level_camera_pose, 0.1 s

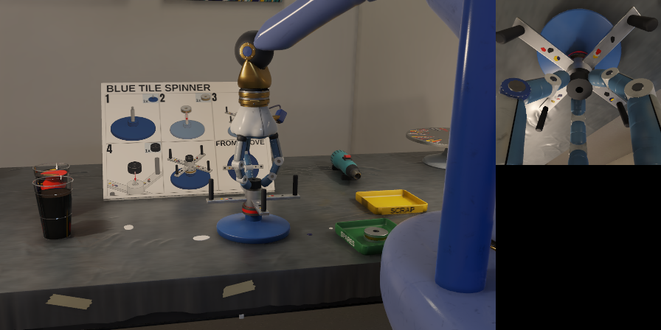R 15 286 1025, 1 100 1, 37 1 -93, 26, tips 0 -19 146, 18 11 147, -19 11 147. Base. Camera 395, 0 24 97, 100 -1 0
R504571506501600501537501407026t500500500i500500500m500500500 B500500500

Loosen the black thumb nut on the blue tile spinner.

R504571506501600501534501406028t500498500i501501500
